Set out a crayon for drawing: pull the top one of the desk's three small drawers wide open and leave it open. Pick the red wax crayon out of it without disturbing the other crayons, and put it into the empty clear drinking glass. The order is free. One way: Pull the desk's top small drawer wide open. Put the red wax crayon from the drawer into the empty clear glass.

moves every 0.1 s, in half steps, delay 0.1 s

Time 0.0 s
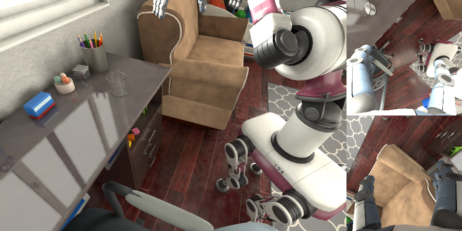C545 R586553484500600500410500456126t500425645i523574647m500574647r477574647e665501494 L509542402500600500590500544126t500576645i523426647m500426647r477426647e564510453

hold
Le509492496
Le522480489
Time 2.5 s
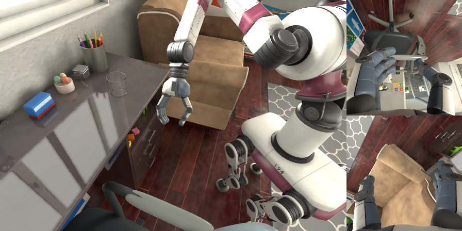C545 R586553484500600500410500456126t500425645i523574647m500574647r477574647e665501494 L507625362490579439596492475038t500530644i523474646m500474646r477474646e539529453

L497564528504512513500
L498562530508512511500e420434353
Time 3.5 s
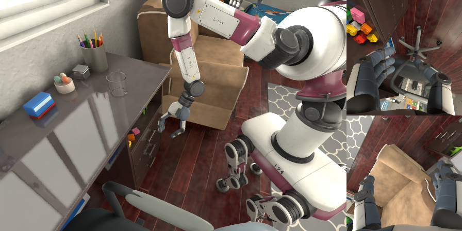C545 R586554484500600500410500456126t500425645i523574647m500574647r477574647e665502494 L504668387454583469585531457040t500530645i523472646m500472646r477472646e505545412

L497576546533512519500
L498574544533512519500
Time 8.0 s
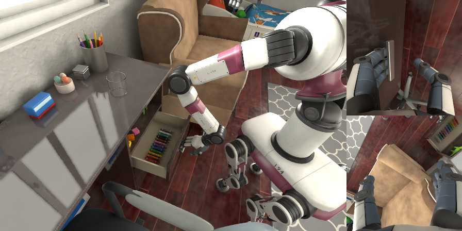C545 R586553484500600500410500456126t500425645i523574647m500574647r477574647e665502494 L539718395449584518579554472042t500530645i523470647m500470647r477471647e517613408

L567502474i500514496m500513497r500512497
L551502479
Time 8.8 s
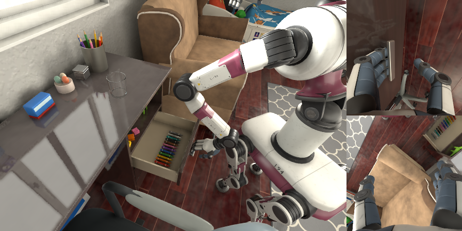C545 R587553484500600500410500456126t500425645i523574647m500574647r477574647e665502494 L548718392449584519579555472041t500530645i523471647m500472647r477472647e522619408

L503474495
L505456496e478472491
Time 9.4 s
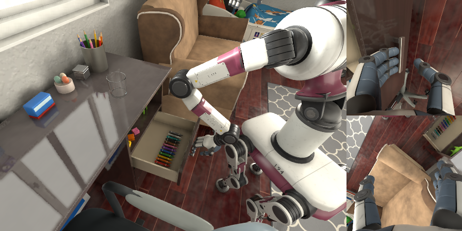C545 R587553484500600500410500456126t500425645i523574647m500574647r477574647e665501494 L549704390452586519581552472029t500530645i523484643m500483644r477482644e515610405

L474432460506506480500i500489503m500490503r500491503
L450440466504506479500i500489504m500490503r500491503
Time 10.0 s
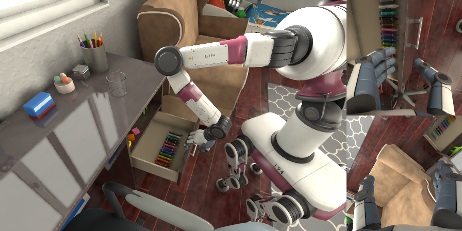C545 R586553484500600500410500456126t500425645i523574647m500574647r477574647e665502494 L530688381475594523590531469039t500530645i523473647m500473646r477472646e501575401

L395506494488500480500
L399522496486500479500
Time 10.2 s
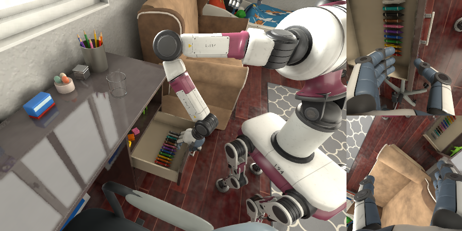C545 R586553484500600500410500456126t500425645i523574647m500574647r477574647e665502494 L519688380483597520592523467040t500530645i523472647m500473646r477472646e501567406

L407538497483498480500
L422550498480498483500
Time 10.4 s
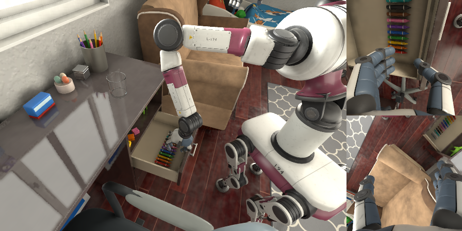C545 R587553484500600500410500456126t500425645i523574647m500574647r477574647e665502494 L509692379490599514593514467040t500530645i523472647m500473646r477472646e501564406

L436554501480498486500
L453552499482498486500
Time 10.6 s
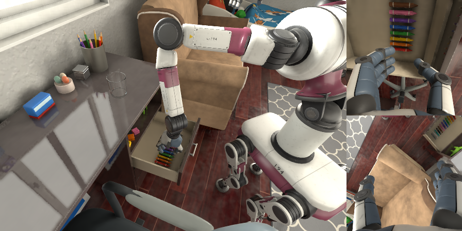C545 R586553484500600500410500456126t500425645i523574647m500574647r477574647e665502494 L502698380496600507594506466040t500530645i523472647m500473646r477472646e501566404

L467544499487500491500
L482526500491500495500
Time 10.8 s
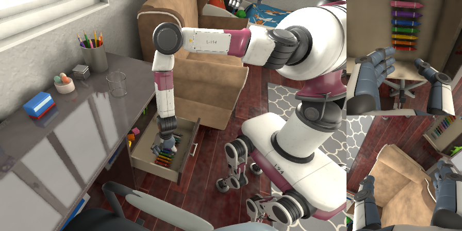C545 R586553484500600500410500456126t500425645i523574647m500574647r477574647e665502494 L499702379500600502594501467040t500530645i523472647m500473646r477472646e501568400

hold
hold
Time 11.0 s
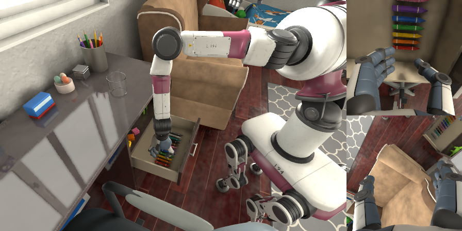C545 R586553484500600500410500456126t500425645i523574647m500574647r477574647e665502494 L498704379501600500594499467040t500530645i523472647m500473646r477472646e501569399

L500500500
hold
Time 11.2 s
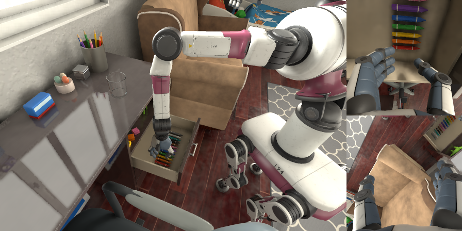C545 R586553484500600500410500456126t500425645i523574647m500574647r477574647e665502494 L498704379501600500594499467040t500530645i523472647m500473646r477472646e501569399

Li500499500m500499500r500499500
Lt500507502i500489502m500493502r500490502
Lt500522505i500469502m500478504r500469503
Lt500537503i500440491m500464502r500440491
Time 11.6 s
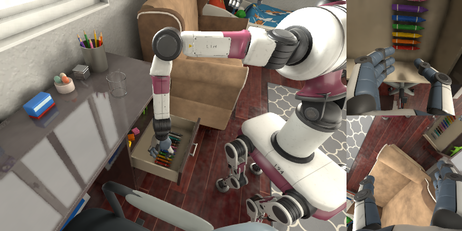C545 R586553484500600500410500456126t500425645i523574647m500574647r477574647e665502494 L498704379501600500594499467053t500535647i523462649m500465649r477462649e501569399

Lt500536499i500443486m500461498r500443486
Lt500530495i500460485r500460485
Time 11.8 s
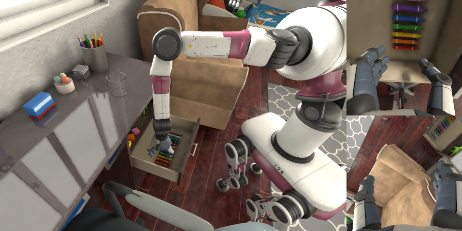C545 R586553484500600500410500456126t500425645i523574647m500574647r477574647e665502494 L498704379501600500594499467089t500553650i523431647m500447651r477432647e501569399

Lt500517496i500479488r500482490
Lt500510497i500488491r500490492
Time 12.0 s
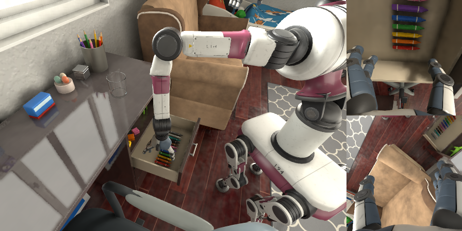C545 R586553484500600500410500456126t500425645i523574647m500574647r477574647e665502494 L498704379501600500594499467126t500571646i523405635m500428647r477405636e501569399

Lt500504499r500492494
L500504500
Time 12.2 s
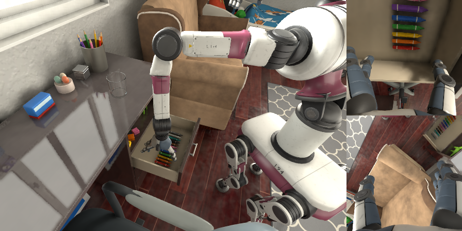C545 R586553484500600500410500456126t500425645i523574647m500574647r477574647e665502494 L498704379501600500594499467126t500575645i523400631m500427647r477401632e501569399

L498528499i500497497
L499554497501498503500
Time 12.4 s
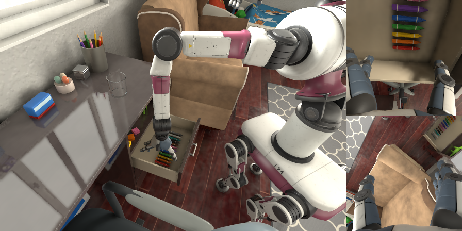C545 R587553484500600500410500456126t500425645i523574647m500574647r477574647e665502494 L498706379501600500594499467126t500575645i523400632m500427647r477397629e501571398

L499566497
L498564499
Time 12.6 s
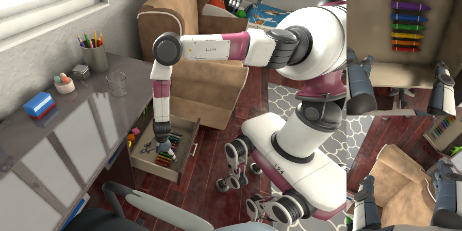C545 R586553484500600500410500456126t500425645i523574647m500574647r477574647e665502494 L498712379500600500595500467126t500576645i523400631m500427647r477397629e502578398

L498554499
L498542499
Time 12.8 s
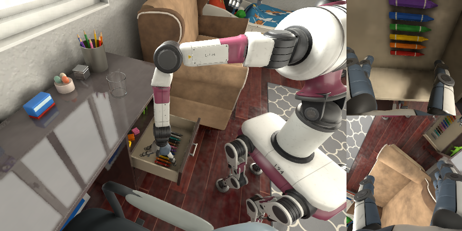C545 R586553484500600500410500456126t500425645i523574647m500574647r477574647e665502494 L497719379500600500595500467126t500576645i523400631m500427647r477397629e503585398

L500530500
L500522500
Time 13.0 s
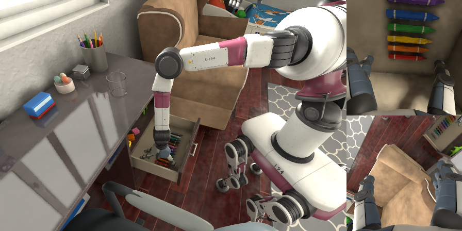C545 R586553484500600500410500456126t500425645i523574647m500574647r477574647e665502494 L497723379500600500595500467126t500576645i523400631m500427647r477397629e504588398

L500512500
L500504500
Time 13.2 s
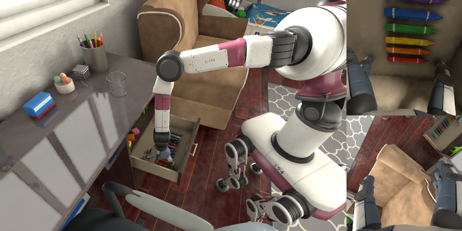C545 R586553484500600500410500456126t500425645i523574647m500574647r477574647e665502494 L498725379500600500595500467126t500576645i523400631m500427647r477397629e504590398

hold
hold
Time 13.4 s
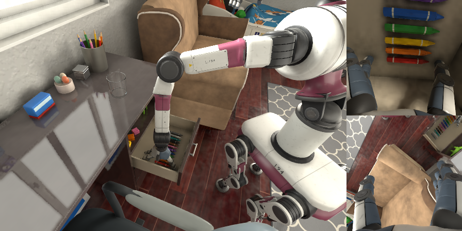C545 R587553484500600500410500456126t500425645i523574647m500574647r477574647e665502494 L498725379500600500595500467126t500576645i523400631m500426647r477397629e504590398

Lt500492500i500497498m500508500
Lt500488500m500512500
Lm500512500
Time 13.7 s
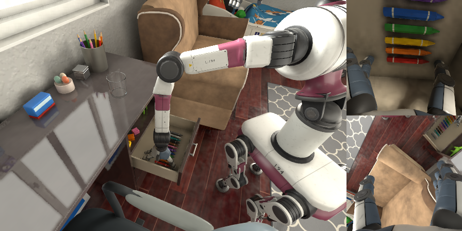C545 R587553484500600500410500456126t500425645i523574647m500574647r477574647e665502494 L498725379500600500595500467122t500571645i523399630m500432647r477397629e504590398

Lt500489500m500512500
Lt500490500m500512500
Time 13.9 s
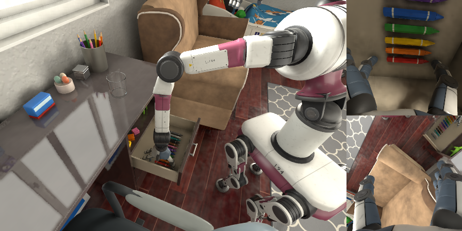C545 R587553484500600500410500456126t500425645i523574647m500574647r477574647e665502494 L498725379500600500595500467112t500567645i523398629m500437646r477397629e504589398

Lt500491500m500513500
Lt500491500m500513500
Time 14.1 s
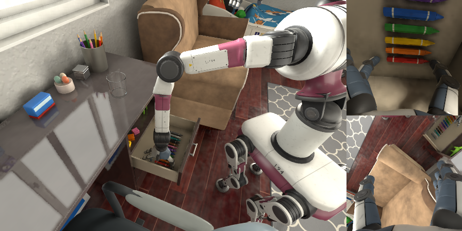C545 R587553484500600500410500456126t500425645i523574647m500574647r477574647e665502494 L498725379500600500595500467101t500562645i523398629m500444646r477397629e504589398

Lt500492500m500513500
Lt500491500m500514500
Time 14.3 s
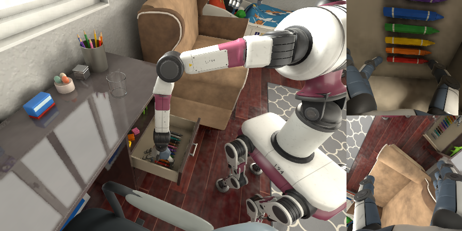C545 R587553484500600500410500456126t500425645i523574647m500574647r477574647e665502494 L497725379500600500595500467090t500558645i523398629m500451646r477397629e504589398

Lt500491500m500513501
Lt500490500m500506501
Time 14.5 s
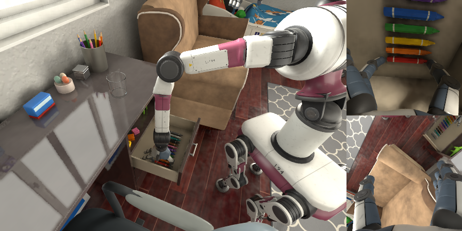C545 R587553484500600500410500456126t500425645i523574647m500574647r477574647e665502494 L497725379500600500595500467083t500555645i523398629m500455646r477397629e504589398

Lt500490501m500506501
Lt500490500
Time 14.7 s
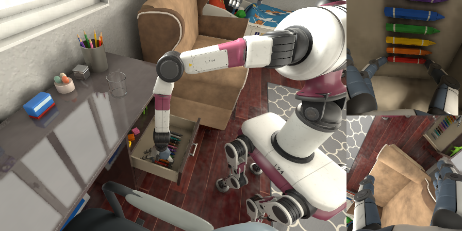C545 R587553484500600500410500456126t500425645i523574647m500574647r477574647e665502494 L497724379499600500595501467078t500551645i523398629m500456646r477397629e504589398

Lt500490500
Lt500502500m500501500
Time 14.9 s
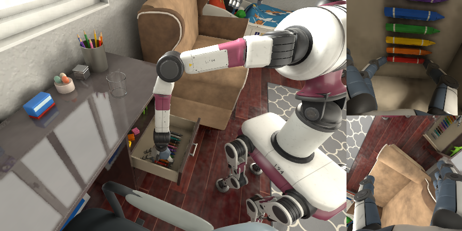C545 R587553484500600500410500456126t500425645i523574647m500574647r477574647e665502494 L497724379499600500595501467075t500548645i523398629m500456646r477397629e504589398

Lt500500501i500501501m500506500r500501501
Lt500497500i500505504m500512499r500504503
